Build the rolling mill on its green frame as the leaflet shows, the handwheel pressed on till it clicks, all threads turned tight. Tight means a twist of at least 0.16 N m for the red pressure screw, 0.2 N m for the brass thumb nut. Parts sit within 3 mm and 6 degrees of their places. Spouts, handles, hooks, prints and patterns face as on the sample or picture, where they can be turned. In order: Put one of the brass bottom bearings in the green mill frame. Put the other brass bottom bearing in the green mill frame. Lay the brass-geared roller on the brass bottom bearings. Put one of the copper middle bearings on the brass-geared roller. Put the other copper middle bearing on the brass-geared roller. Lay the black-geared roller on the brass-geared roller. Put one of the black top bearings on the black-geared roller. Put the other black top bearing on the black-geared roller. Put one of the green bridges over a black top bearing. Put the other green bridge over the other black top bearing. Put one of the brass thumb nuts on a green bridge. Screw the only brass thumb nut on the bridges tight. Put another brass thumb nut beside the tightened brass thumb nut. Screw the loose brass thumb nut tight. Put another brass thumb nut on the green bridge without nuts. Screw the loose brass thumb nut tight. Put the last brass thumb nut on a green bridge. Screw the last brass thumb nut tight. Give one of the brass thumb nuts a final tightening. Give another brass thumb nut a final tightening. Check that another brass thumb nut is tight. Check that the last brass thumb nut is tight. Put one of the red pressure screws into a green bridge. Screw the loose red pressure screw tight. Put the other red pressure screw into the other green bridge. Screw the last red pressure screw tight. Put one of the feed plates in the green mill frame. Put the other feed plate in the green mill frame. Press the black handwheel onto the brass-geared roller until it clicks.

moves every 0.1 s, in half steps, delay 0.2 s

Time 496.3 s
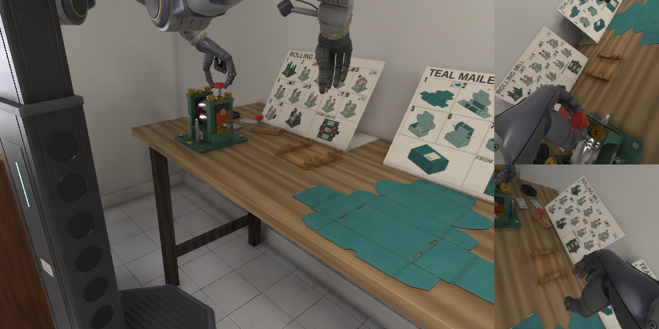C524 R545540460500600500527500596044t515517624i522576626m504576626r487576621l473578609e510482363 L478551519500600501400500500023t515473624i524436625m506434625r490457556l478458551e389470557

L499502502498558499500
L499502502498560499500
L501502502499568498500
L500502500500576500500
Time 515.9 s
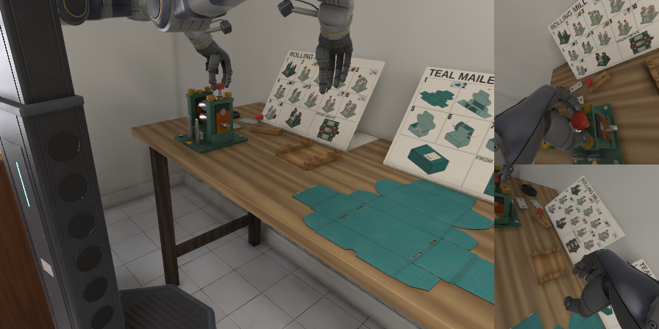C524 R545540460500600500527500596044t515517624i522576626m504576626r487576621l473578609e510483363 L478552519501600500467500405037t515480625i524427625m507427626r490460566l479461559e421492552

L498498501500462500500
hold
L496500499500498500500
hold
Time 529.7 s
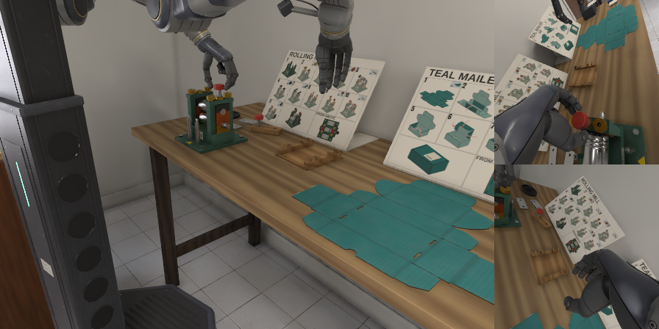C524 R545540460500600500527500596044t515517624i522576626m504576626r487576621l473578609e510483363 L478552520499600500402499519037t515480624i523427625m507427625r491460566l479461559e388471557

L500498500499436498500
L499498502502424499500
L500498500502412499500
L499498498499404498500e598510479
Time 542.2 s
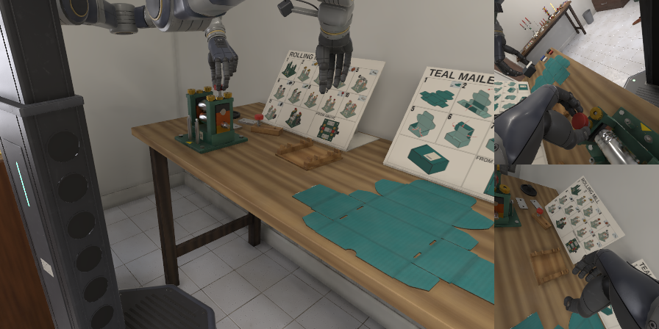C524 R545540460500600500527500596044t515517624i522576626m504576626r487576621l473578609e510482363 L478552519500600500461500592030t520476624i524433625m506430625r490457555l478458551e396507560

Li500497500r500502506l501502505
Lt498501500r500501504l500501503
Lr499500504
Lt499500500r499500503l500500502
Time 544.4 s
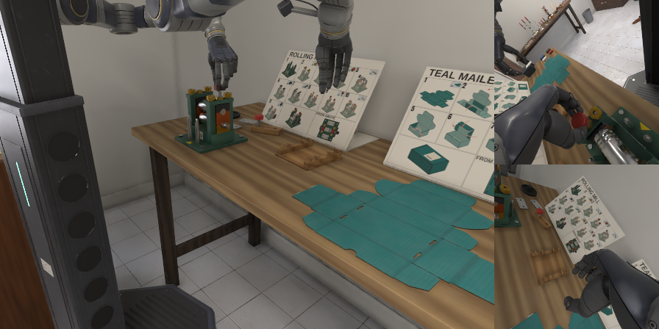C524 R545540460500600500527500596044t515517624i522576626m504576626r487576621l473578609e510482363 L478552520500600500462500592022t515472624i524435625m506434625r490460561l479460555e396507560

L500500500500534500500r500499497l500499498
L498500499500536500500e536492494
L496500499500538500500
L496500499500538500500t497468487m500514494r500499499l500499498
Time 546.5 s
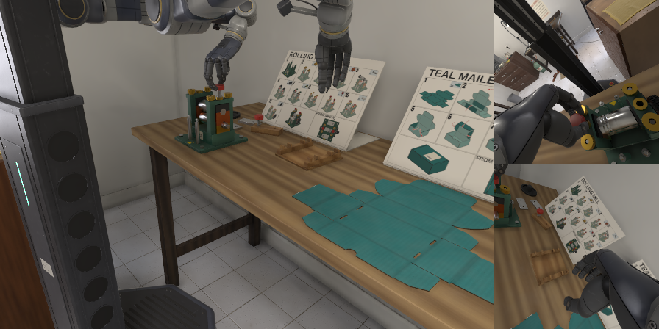C524 R545540460500600500527500596044t515517624i522576626m504576626r487576621l473578609e509483363 L477552521500600500566500575016t522468623i525440624m506433625r490457556l478458550e424499550

Lt500502500i500498500m499498500
Lt499503500i500497500m500497500
Lt498503500i500498500m500496500
Lt495507500i499493500m500495500r500501504l500501503
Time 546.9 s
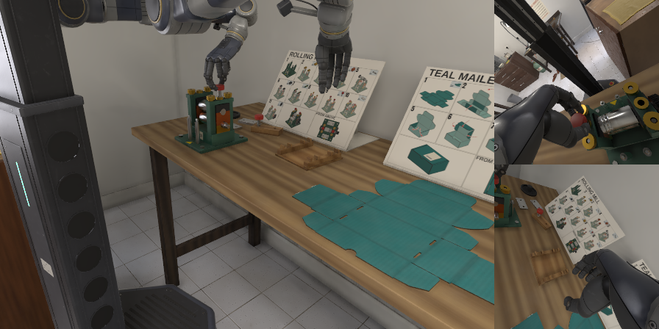C524 R545540460500600500527500596044t515517624i522576626m504576626r487576621l473578609e509483363 L478552520500600500566500575024t523472624i525435624m505431625r490457556l478458550e424499550

Lt493508500i499492500m501498500
Lt493507501i498492501m501499500r500502506l501502506
L496500499500500500500t497503501i499497501r500500504l500501503
Lt499500500r500499503l501502503
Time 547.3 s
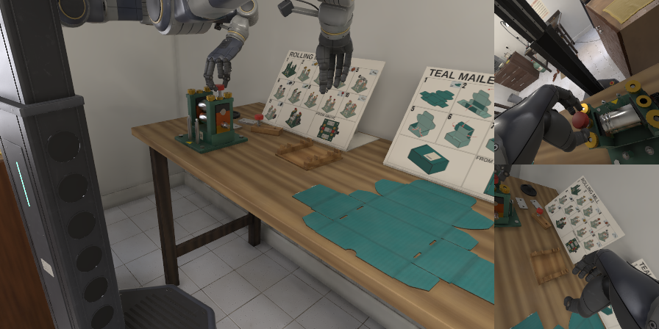C524 R545540460500600500527500596044t515517624i522576626m504576626r487576621l473578609e509483363 L478552519500600500566500575036t517479624i524428625m505427625r490458559l478459553e425499549

Lt500499500i500502500r500500502l501501503
L498500501500498500500r500500502
L498500501500480500500
L496498499500456500500r500501501l500500501
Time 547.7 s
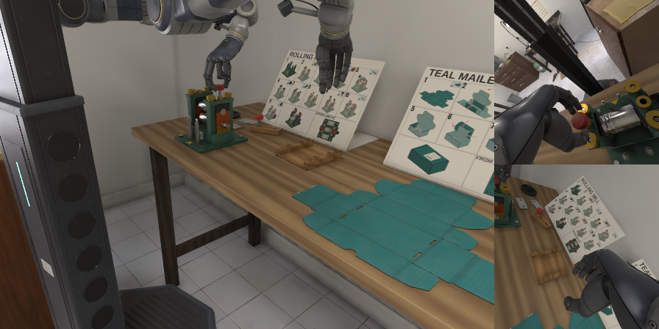C524 R545540460500600500527500596044t515517624i522576626m504576626r487576621l473578609e510483363 L478552519500600500566500575038t515480624i524426626m506427625r490458564l479461558e424499550

L496498499500444500500e453506524
L496498501500442500500r500501501
L498498499500442500500
L498500499499440498500e448506522
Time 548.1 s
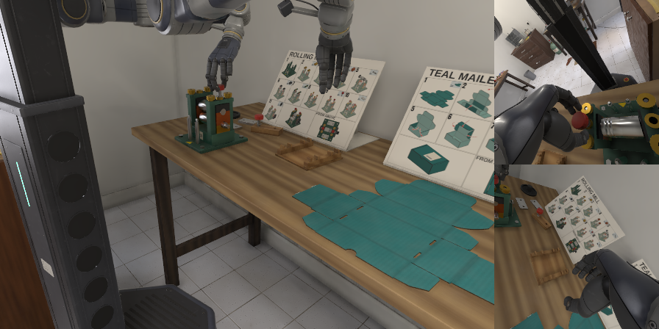C524 R545540460500600500527500596044t515517624i522576626m504576626r487576621l473578609e509483363 L478552520500600500533500594038t515480624i524427625m506427625r490459565l479461559e416501554

L498500499499440498500
L496498499500442500500
L496498499500442500500e448498513
L498500499500444500500
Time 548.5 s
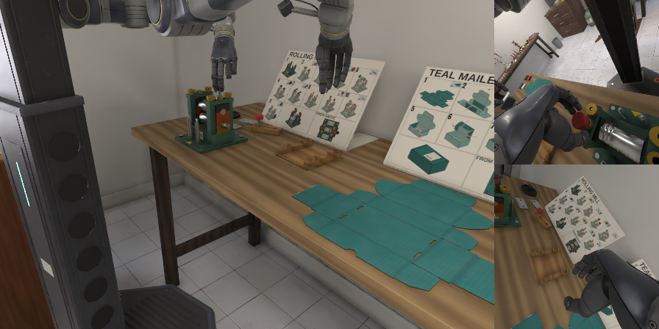C524 R545540460500600500527500596044t515517624i522576626m504576626r487576621l473578609e509484363 L478552519500600500494500600038t515480624i524427625m506427625r490460566l479461559e406502558

L498500499499462498500
hold
L498498501500498500500
hold
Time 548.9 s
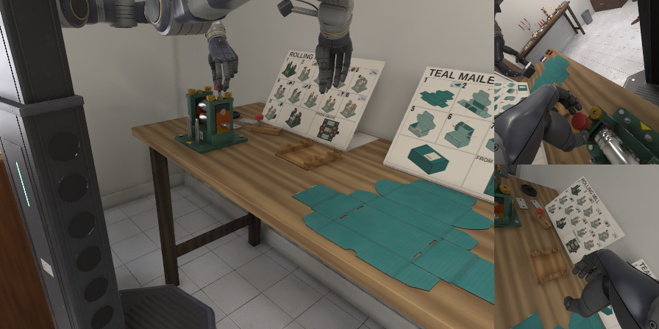C524 R545540460500600500527500596044t515517624i522576626m504576626r487576621l473578609e509483363 L478552519500600500461500592038t515480624i524427625m506427625r490460566l479461559e396502560

Lt500498500i500503500m501502500
Lt500495500i500505500m501505500
Li500505500m500505500
Lt500496500i500505500m500505500
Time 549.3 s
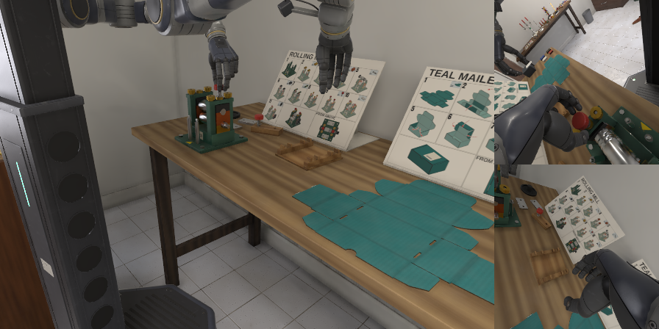C524 R545540460500600500527500596044t515517624i522576626m504576626r487576621l473578609e509483363 L478552519500600500461500592034t515478624i524430625m507429625r490460566l479461559e396502560

Lt500496500i500505500m500505500
Lt500501500i500506500m500505500
Lt500496499i500503499m500501499
Lt501482495i499508497m499506497r500500498l500499498
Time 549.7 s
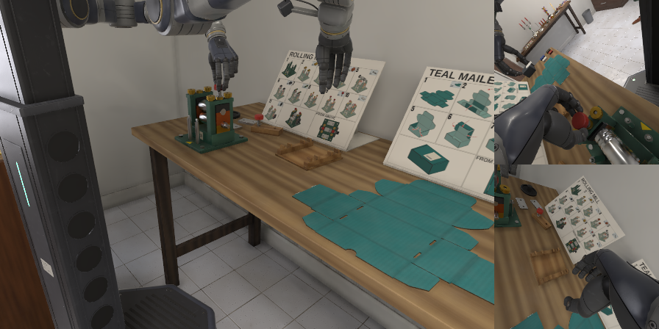C524 R545540460500600500527500596044t515517624i522576626m504576626r487576621l473578609e509483363 L478552519500600500461500592026t515476625i524434626m507434626r490460566l479461559e396502560

Lt503470490i498513496m499512495r500500497l501500497
Lt503466487i497516494m499514494r500500497l501500497
Li497517494m500515494r500500497l501499497
Li497518494r500500497l501499498
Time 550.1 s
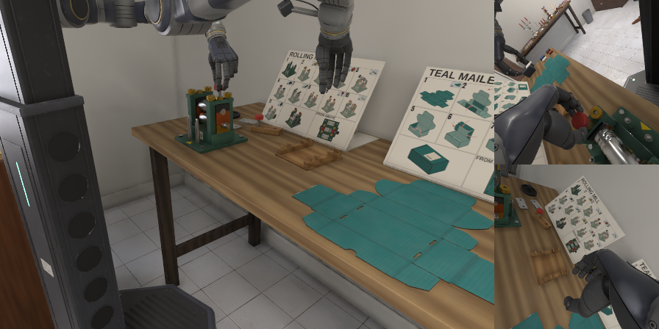C524 R545540460500600500527500596044t515517624i522576626m504576626r487576621l473578609e510483363 L478552520500600500461500592023t515473624i524435625m506435625r490460563l479461557e396502560

L498498501r500500497l500500498
L498498501500512500500r500500497l500500498
L498498501500528500500
L498498499500536500500r500499497l500499498e536496494
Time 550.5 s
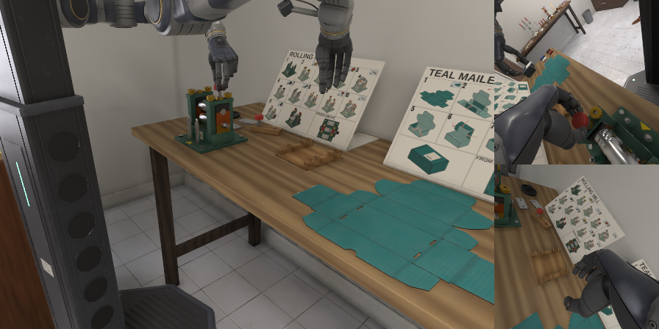C524 R545540460500600500527500596044t515517624i522576626m504576626r487576621l473578609e509483363 L478552520500600500465500594023t516473624i523435626m506435625r490460559l479460554e397502560

L496498499500536500500
L496498499500536500500
L494498500500538500500t497468487i498520493r499499499l500499499
L492498500500538500500
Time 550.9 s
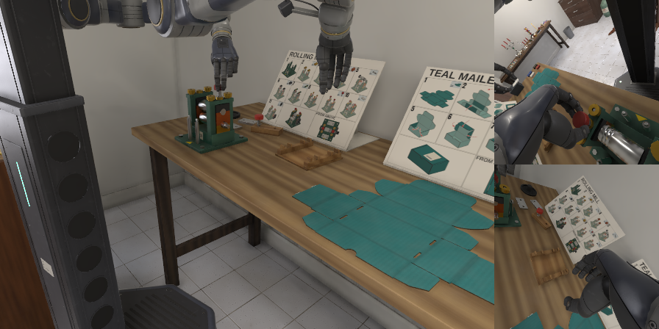C524 R545540460500600500527500596044t515517624i522576626m504576626r487576621l473578609e509484363 L479552520500600500490500600022t522472624i523434626m506437625r490459557l479459552e404502559

L492498500500538500500t493469487r500499499e536496487
L492498500502540499500e538488487
L494498500502540499500t491469488r500499499
L496498501501538502500
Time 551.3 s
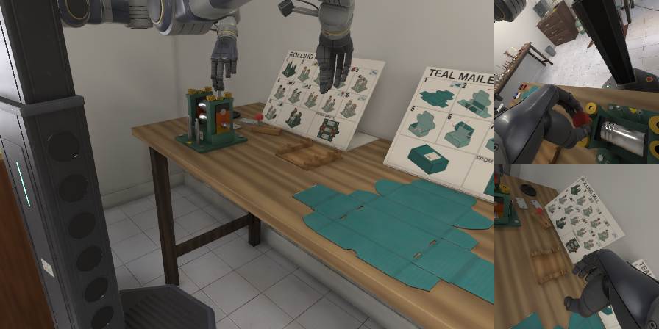C524 R545540460500600500527500596044t515517624i522576626m504576626r487576621l473578609e509483363 L478552519500600500518500598021t522472624i523434626m506437625r490458556l478459551e411502556

L496498501501538502500
L500498500500538500500t490470487i498517494m500515493
L500498500502538499500e537488483
Re503500503 L504498499501538498500t489471488i498514495m500517493
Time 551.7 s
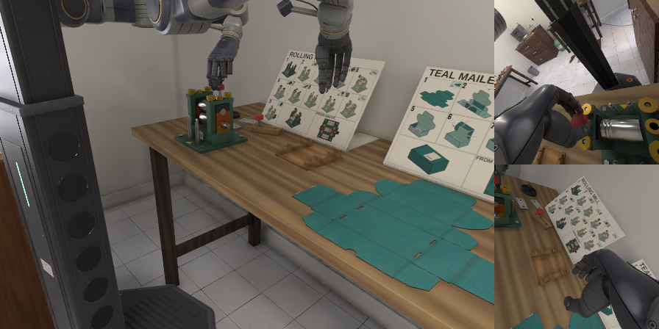C524 R545540460500600500527500596044t515517624i522576626m504576626r487576621l473578609e510483363 L477552520499600500541501591020t522471624i523437625m506435625r490457556l478459551e417501554

L506498498501538498500
L507498496499526498500t488473488i498511496m499518492
hold
hold
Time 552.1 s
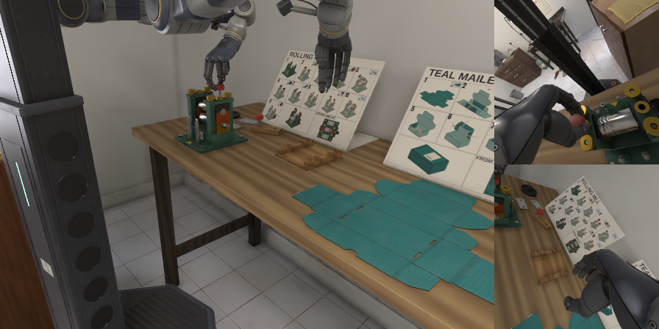C524 R545540460500600500527500596044t515517624i522576626m504576626r487576621l473578609e510483363 L476552521499600500565501576016t521468623i523441624m507434626r490457556l478459551e424499550

Lt488475489i499507497m499520491
Lt490479491i499506498m499517493
Lt495491497i500502499m500508497
Lt500501500i500499500m500499500
Lt500502500i500498500m500499500
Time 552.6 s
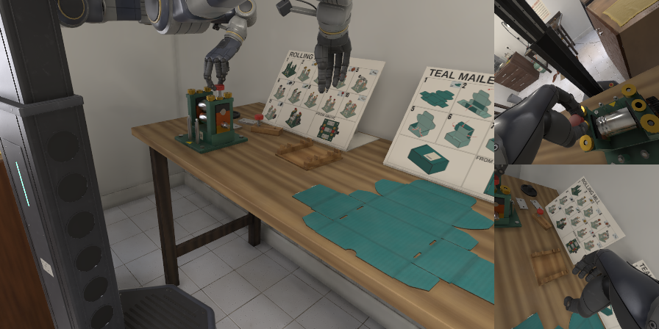C524 R545540460500600500527500596044t515517624i522576626m504576626r487576621l473578609e510483363 L476552521499600500566501575015t520467623i523442624m506433626r490457556l478459551e424499550

Lt499503500i499497500m500498500
Lt498503500i499498500m500497500
Lt496507500i499493500m500494499r500501504l500500502
Lt494508500i499492500m500497499r500501503l500501503
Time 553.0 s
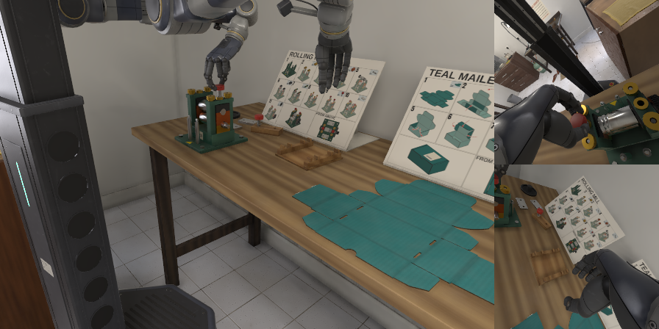C524 R545540460500600500527500596044t515517624i522576626m504576626r487576621l473578609e509483363 L477552520499600500566501575024t522472624i524435625m507430626r490457556l478459551e425499549

Lt494507500i499492500r500502506l501502506
Lt497502500i500497500r500501504
L496500499t499500501l500500503
Lr500500502l500500502
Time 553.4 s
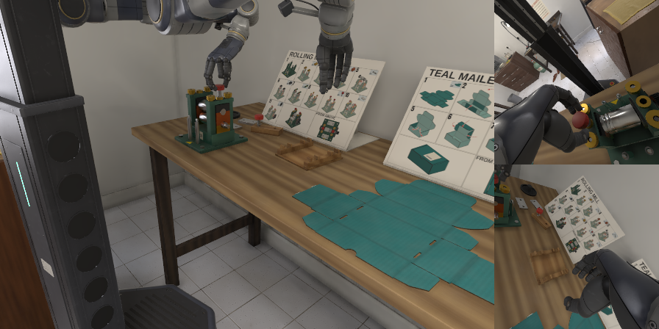C524 R545540460500600500527500596044t515517624i522576626m504576626r487576621l473578609e510483363 L478552520500600500566500575039t515480624i523426625m507426625r490459561l479460556e425499549

Lr500500502l500500502
L498492499500490500500r500500502e495488504
L498484499500478500500i500501501r500500502e482488510
L496474501500462500500e472494517
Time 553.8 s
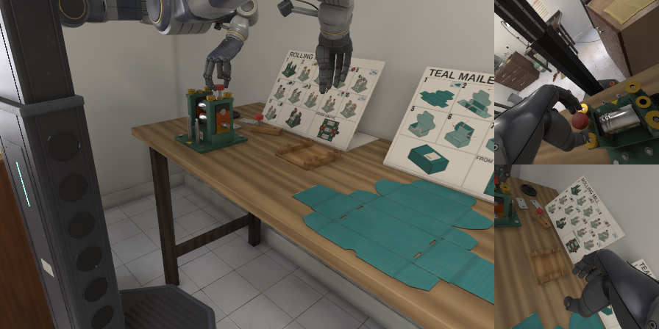C524 R545540460500600500527500596044t515517624i522576626m504576626r487576621l473578609e510483363 L478552519500600500565500576038t515480625i523427625m507426625r490459564l478461559e424498550

L496468501500450500500e461494522
L496470501500454500500e461492518
L498476499499466498500e471494515
L498486499499480498500e483496507
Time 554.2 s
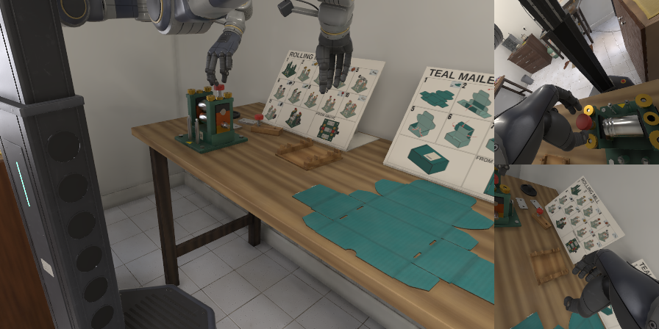C524 R545540460500600500527500596044t515517624i522576626m504576626r487576621l473578609e510483363 L478546520499600500539500592037t515479625i523427626m507426625r490459565l478460559e417496554

L498494499
hold
hold
hold
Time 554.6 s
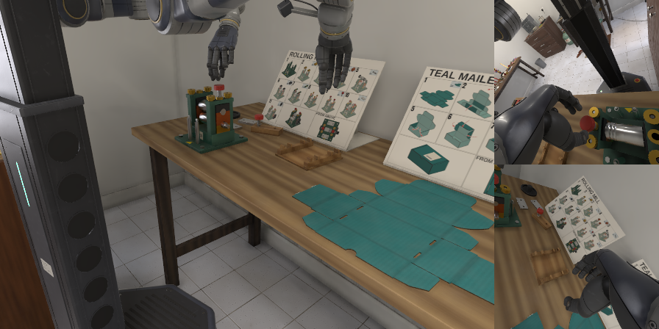C524 R545540460500600500527500596044t515517624i522576626m504576626r487576621l473578609e509483363 L478544520500600500528500596037t515479625i523428626m507426625r490459565l478460559e414495555

hold
hold
L496500501
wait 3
L501492504500486500500t500502500i500498500m499499501
L507486508500470500500
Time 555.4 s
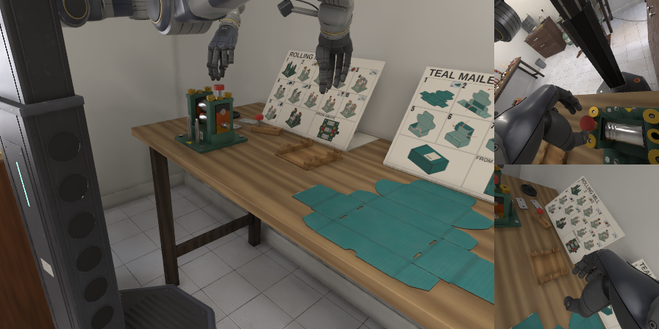C524 R545540460500600500527500596044t515517624i522576626m504576626r487576621l473578609e509483363 L478544520500600500528500596037t515479625i523428626m507426625r490459565l478460559e414495555

L511490516502452499500m500499500e468492512
L515502523502440499500e458496514
L518510524500434500500e458506514
L519514523499432498500e458508513
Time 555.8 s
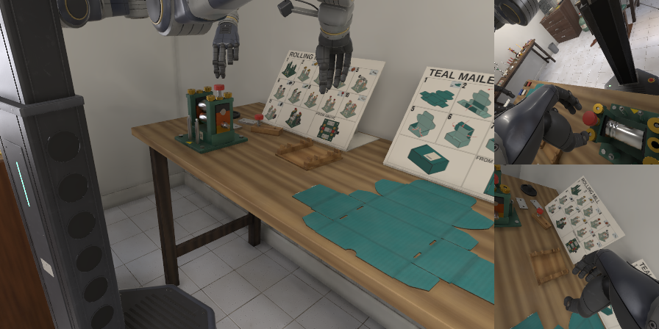C524 R545540460500600500527500596044t515517624i522576626m504576626r487576621l473578609e509483363 L481543523500600501494499600041t515481625i523426626m506425625r490459565l478460559e408495558

L518518524499432498500e455502511
L518518524499434498500e455498509
L517516522499434498500e464492506
L517520522500432500500e466482504
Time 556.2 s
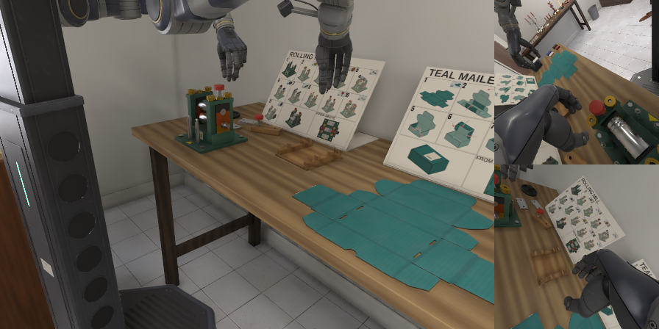C524 R545540460500600500527500596044t515517624i522576626m504576626r487576621l473578609e510483363 L486547529500600500446500584041t515481625i523426626m507425625r490459565l478460559e398495560

L518520524500432500500e473472502
L518520524499434498500e487468500
L519520523501434498500e499456496
L519522522502432499500e514442490
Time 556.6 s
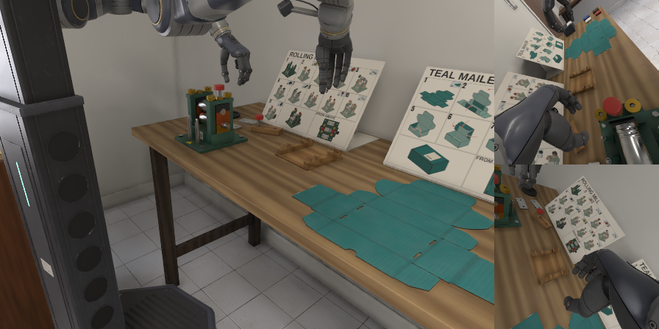C524 R545540460500600500527500596044t515517624i522576626m504576626r487576621l473578609e509484363 L489551533500600500415500552041t515481625i523426626m507425625r490459565l478460559e393491561

L518520520500434500500e530428481
L516520520500436500500
L516518520500438500500e544456479
L516518520499438498500e542486486
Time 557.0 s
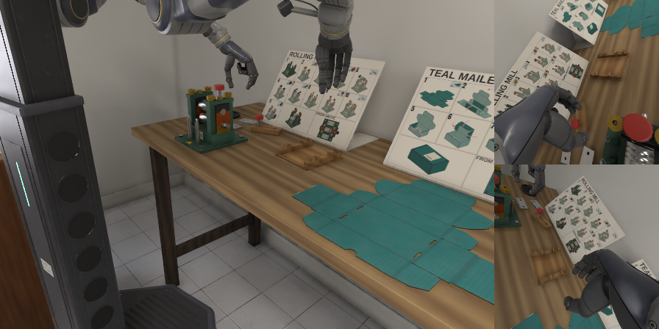C524 R545540460500600500527500596044t515517624i522576626m504576626r487576621l473578609e510483363 L494557539499600501400499499041t515481625i523426626m507425625r490459565l478460559e398475557

L518520524499436498500e548498486
L520520525501434498500e556504484
L519522523501432498500e558518485
L519522522500430500500e561524482
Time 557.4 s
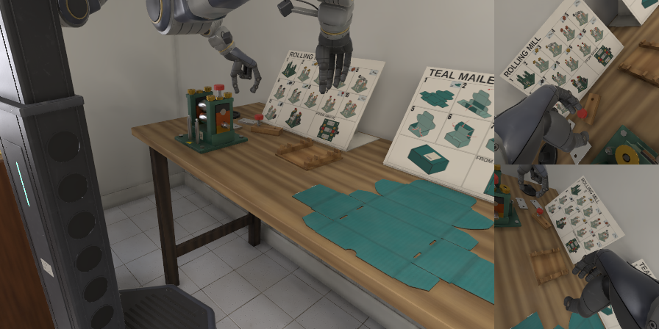C524 R545540460500600500527500596044t515517624i522576626m504576626r487576621l473578609e510483363 L498560543500600500409500459041t515481625i523426626m507425625r490459565l478460559e406473554

L518522524500430500500e564524477
L518524524500432500500e565532474
L518526524500432500500e566538470
L517528522500432500500e565544466
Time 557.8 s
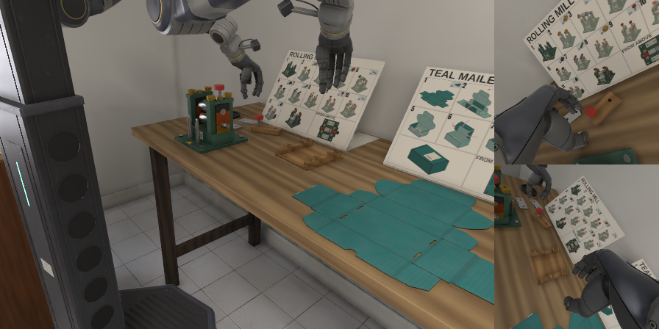C524 R545540460500600500527500596044t515517624i522576626m504576626r487576621l473578609e509483363 L504566549500600500446500416041t515481625i523426626m507425625r490459565l478460559e422479549

L519532522502434499500e565550460
L519536523502434499500e565554452
L514536521500442500500
L510536514500458500500
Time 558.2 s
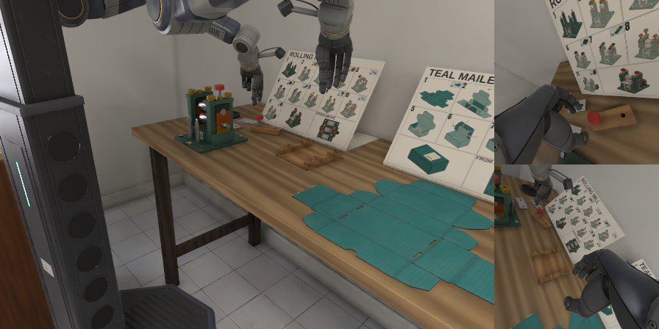C524 R545540460500600500527500596044t515517624i522576626m504576626r487576621l473578609e509483363 L508574555500600500495500400041t515481625i523426626m507425625r490459565l478460559e436489540

L504526507502476499500
L499510502
hold
hold
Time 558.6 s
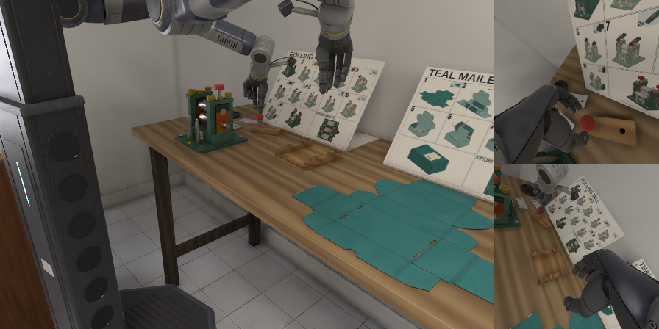C524 R545540460500600500527500596044t515517624i522576626m504576626r487576621l473578609e509483363 L510580557500600500516500401041t515481625i523426626m507425625r490459565l478460559e442497534

L498498501
hold
L498502499
L498514499499500498500
L500526500
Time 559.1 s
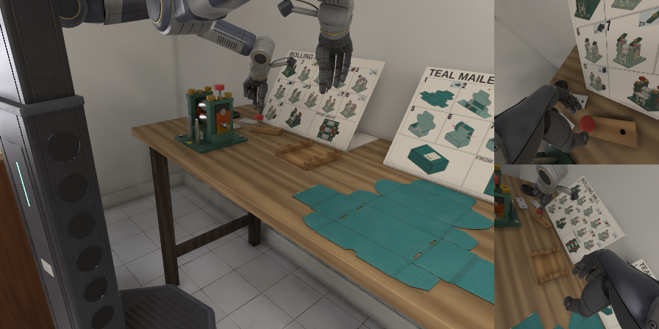C524 R545540460500600500527500596044t515517624i522576626m504576626r487576621l473578609e509483363 L510580557500600500516500401041t515481625i523426626m507425625r490459565l478460559e442497534

L500532500
L498528499
L498514499
L498504499
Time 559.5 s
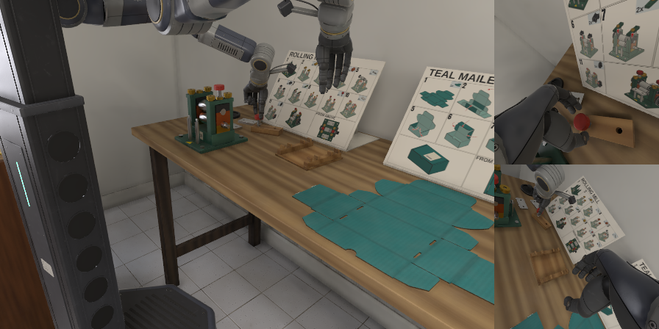C524 R545540460500600500527500596044t515517624i522576626m504576626r487576621l473578609e509483363 L511586557500600500516500401041t515481625i523426626m507425625r490459565l478460559e443502533

hold
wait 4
L498496499
hold
hold
